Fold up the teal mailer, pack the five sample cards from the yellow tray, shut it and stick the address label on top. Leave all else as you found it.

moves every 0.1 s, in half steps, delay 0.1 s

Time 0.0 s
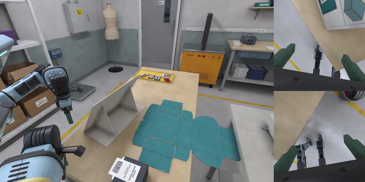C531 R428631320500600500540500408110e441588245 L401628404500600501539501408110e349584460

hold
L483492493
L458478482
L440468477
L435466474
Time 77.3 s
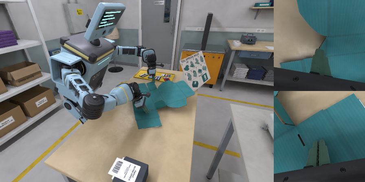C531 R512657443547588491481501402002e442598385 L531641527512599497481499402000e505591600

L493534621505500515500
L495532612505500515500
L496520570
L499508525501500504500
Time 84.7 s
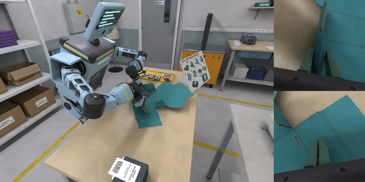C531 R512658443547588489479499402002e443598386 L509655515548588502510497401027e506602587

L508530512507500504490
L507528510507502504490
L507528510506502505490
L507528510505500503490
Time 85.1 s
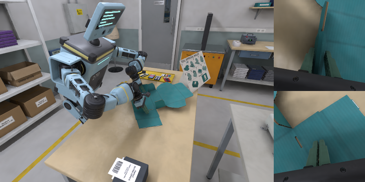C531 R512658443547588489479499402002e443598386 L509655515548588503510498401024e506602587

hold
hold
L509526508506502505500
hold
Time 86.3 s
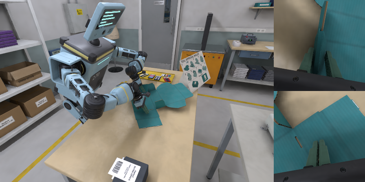C531 R512658443547587489479499402002e443598386 L509655515549587502510497401027e506602587

L506528513507500504507
hold
L504526513507500504507
hold
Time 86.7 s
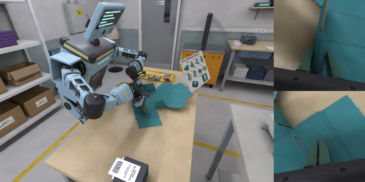C531 R512658443547587489479499402002e443598386 L509656514548587502510496401030e506603587

L504530513508500506507
L504532513
L503532516507500504507
hold
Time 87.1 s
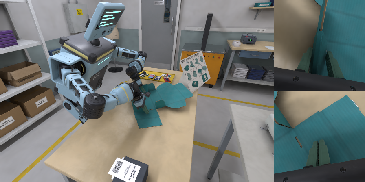C531 R512658443547587489479499402002e443598386 L509656514548588501510495401033e506603588

L501532518512500505507
hold
L501532518514500506490
L502526520514500506490
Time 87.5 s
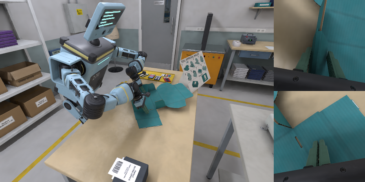C531 R512658443547587489479499402002e443598386 L509656514549587499510494401036e506603588

L502518520512500505490
L501510518511500503490
L501504518509500503490
L503504516509502503490
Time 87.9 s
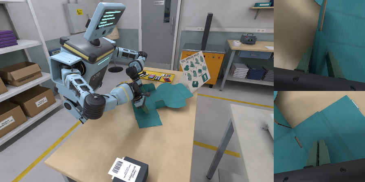C531 R512658443547587489479499402002e443598386 L509656514548588502510496401034e506603587

hold
L503506510506502500490
L502506508504502501490
L503508510507502502490
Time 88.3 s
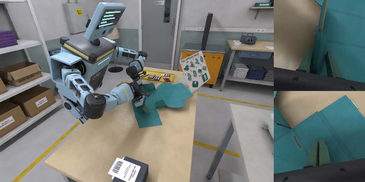C531 R512658443547588489479499402002e443598386 L509656515547588503511497401030e506602587

L502506508507502502490
L502506506504502501490
L502506506504502501490
hold
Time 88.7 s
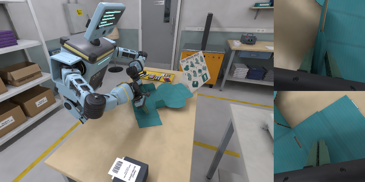C531 R512658443547588489479499402002e443598386 L510656515547588504510498401027e506602587

hold
L500504506502502501500
L500504506502502501490
L500506506502502501490
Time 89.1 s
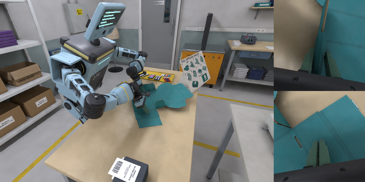C531 R512658443547587489479499402002e443598386 L510656515547588504511499401025e506602587

L501506504502502501490
L501506504502502501490
L501504504502502501490
L499504504503502503490
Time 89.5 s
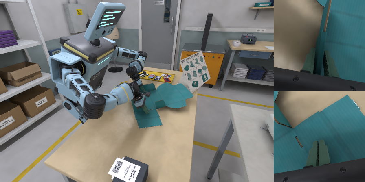C531 R512657443547587489480499402002e443598386 L510656516547588504511498401019e506602587

L501504504503502503491
L501504502502504501492
L501504502502504501492
L499504502502502501493
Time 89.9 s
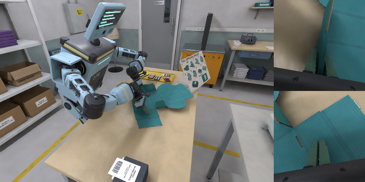C531 R512657443547587489480499402002e443598386 L510656516547588504511499401013e506602587

L499504502502502501493
L499504502502504501497
L501506502
L501512504
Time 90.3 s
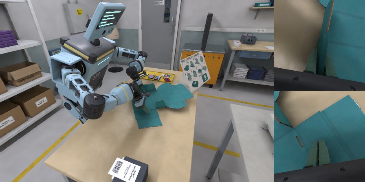C531 R512657443547587490480499402002e442598386 L510656516547588505511499401014e506602587

L501516504
L499520504503502503497
L500524506
L500528508506502505497
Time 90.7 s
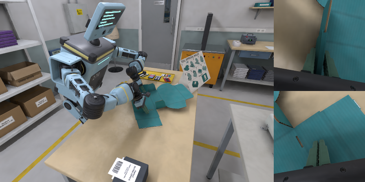C531 R512657443547587490480499402002e443598386 L510656515548588503511497401019e506603587

L499530509
L499530511507502504497
hold
hold
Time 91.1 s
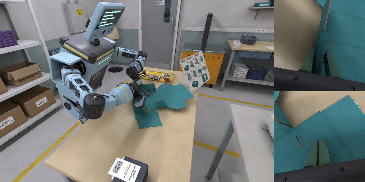C531 R512657443547587490480499402002e443598386 L510656515548587502511496401024e506603587

L500536513508502506497
L500540513
hold
hold
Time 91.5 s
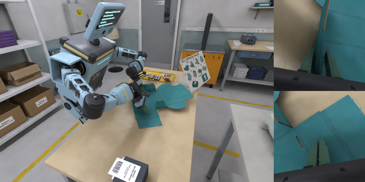C531 R512657443547587489480499402002e443598386 L510656514549587501510496401026e506603587

L498532515510500505490
L498526515510500505490
L498518515508502506490
L500512513506502505490
L500510513505502503490
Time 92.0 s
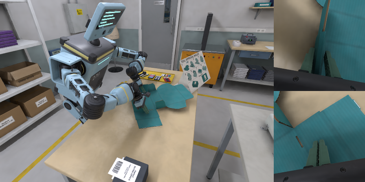C531 R512657443547587489480499402002e443598386 L510657515548588503511497401024e506603587

L499510511505502503490
L499510511505502503490
L499512511504502501490
hold
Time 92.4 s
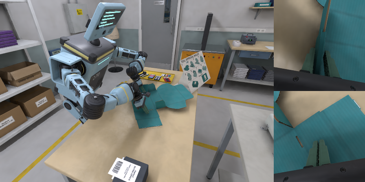C531 R512657443547587490480499402002e443598386 L510657515547588504511499401021e506603587

hold
L500516508502502501506
L500520508
L499524511504504501506
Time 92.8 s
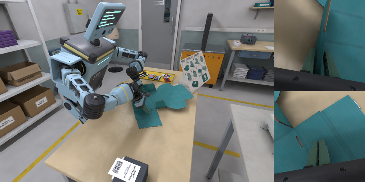C531 R512657443547587490480499402002e443598386 L510657515547588504511498401021e506603587

L499528511
L499534511507502502506
L499536511
L500538513507502502506
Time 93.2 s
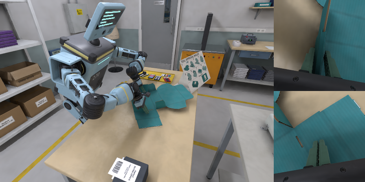C531 R512657443547587490480499402002e443598386 L510657515548588502511497401023e506603587

hold
L500536513507502504506
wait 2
L499526511505500503500
R501504498500498500500 L500518506502500501500
R501502498 L501508504
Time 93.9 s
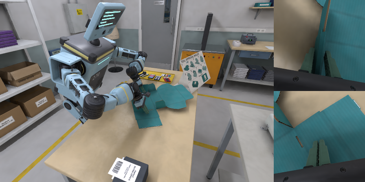C531 R512657443547587489480499402002e443598386 L510657515548588502511496401024e506603588

R501502498500500500500 L502500501502502501506
R500502492500506500500 L511498497502506499500
R496500487500512500500 L525500492501512498506
R493500483500516500500 L534500488501518498500
